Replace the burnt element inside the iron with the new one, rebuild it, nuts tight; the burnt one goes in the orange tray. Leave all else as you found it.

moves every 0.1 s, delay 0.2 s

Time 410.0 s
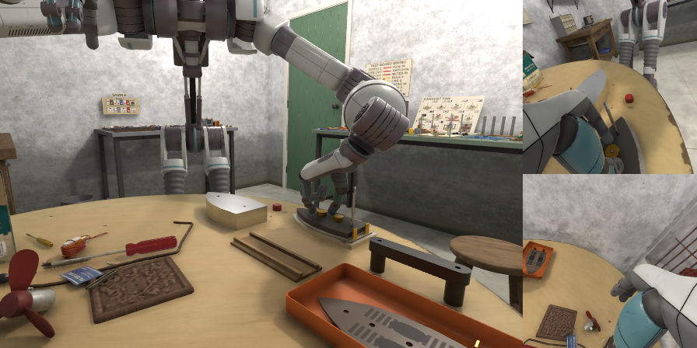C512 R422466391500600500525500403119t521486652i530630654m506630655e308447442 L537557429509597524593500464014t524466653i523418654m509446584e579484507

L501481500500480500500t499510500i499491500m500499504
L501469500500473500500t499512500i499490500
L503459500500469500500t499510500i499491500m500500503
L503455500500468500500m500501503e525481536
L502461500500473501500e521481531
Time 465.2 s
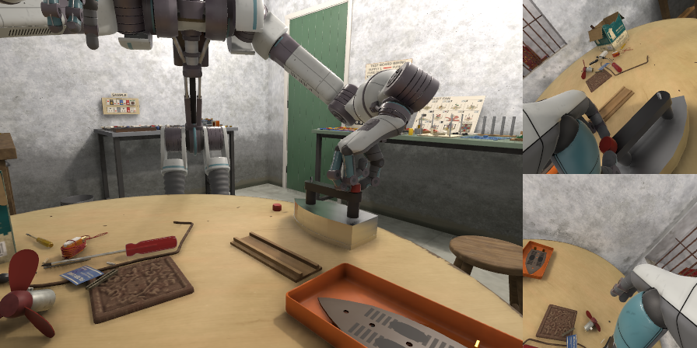C512 R422466391499600500525500403119t521486652i530630654m506630655e308447442 L551542412501600499595499530010t525463633i526421635m509445579e579495527

L500499500501507500500i500499500m500501501
L500499500t500501500
L500500500501484500500t500501500i500499500
L501501500501459500500t500502500i500499499
L502500502500447500500t500505501i500496500
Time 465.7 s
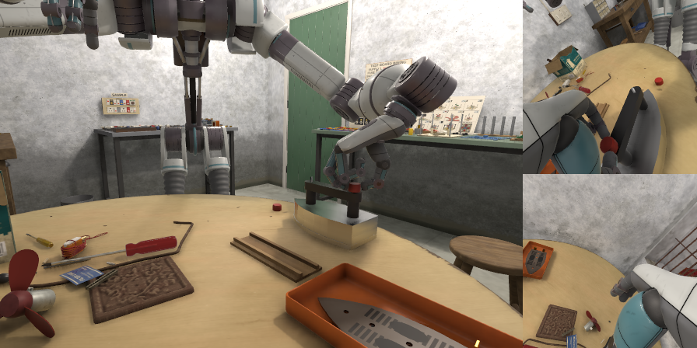C512 R422466391500600500525500403119t521486652i530630654m506630655e308447442 L551542411500600499600500491012t525464633i526419636m509445579e577492515

L502499503499448500500t500505501
L502499502498450500500t500503500m500500503e499512548
L500500501498451500500t499500499i499499500m500500507e483526541
L499501502499452500500m500500507e472534534
L500501502499453499500m500500508
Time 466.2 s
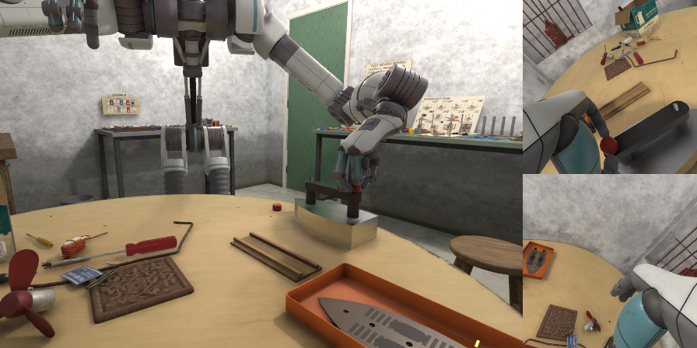C512 R422466391500600500525500403119t521486652i530630654m506630655e308447442 L552542412501600501572499570019t525470634i526415635m509445580e579497538

L501499502499453499500m500500507e466531517
L500499502499451499500
L499500502499448498500m500500503
L498500501500446498500t500498500i500502500
L498500502500443498500t500495500i501506500
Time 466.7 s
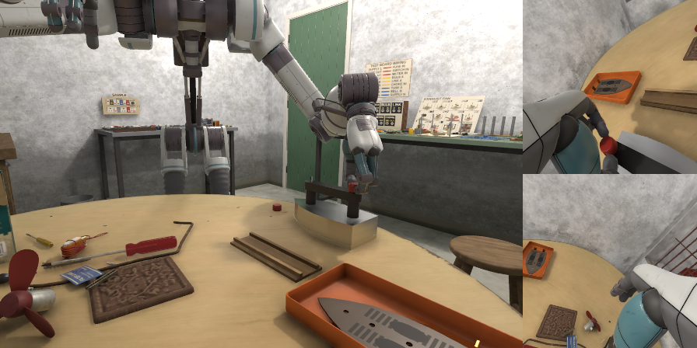C512 R422466391500600500525500403119t521486652i530630654m506630655e308447442 L552542413499600501490499600018t524469633i525415635m509445592e562515549

L498499501501447497500t500492500i501509500
L498499501501466497500t500490500i501505500
L499499500501486498500t500499501i500500499
Lt501502499i500502498m500500499
L501501500501504499500t502500498i501505498m500501496
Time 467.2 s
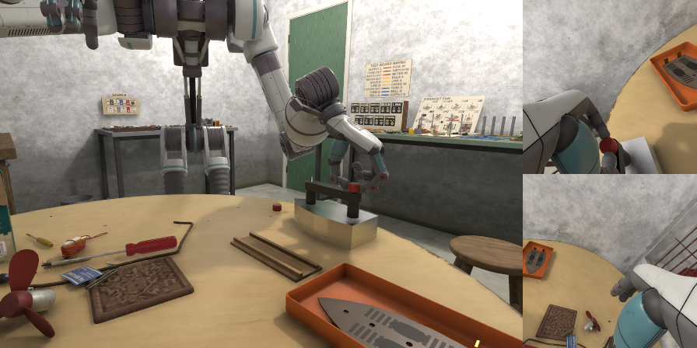C512 R421466391500600500525500403119t521486652i530630654m506630655e308447442 L551542413499600500416499555010t523464633i526421636m509445593e533530537

L501501499500526499500t502497497i501506498
L500501498500547500500m500500496
L501500499500555501500t501494498i501506498m500500496e563470534
L501499499499555502500t500495499m500500496
L501499499499552502500m500500496
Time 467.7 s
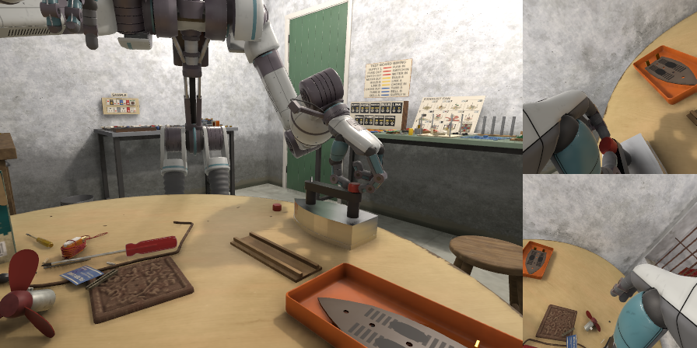C512 R421466391500600500525500403119t521486652i530630654m506630655e308447442 L552542413501600501439500579010t525464632i526422635m509446589e543526543

L500499499499550502500m500500496
L500499498500549502500i501507498m500500496e541465492
L500500498500548503500
L500500499500548503500m500499497e519478473
L500499499500549502500
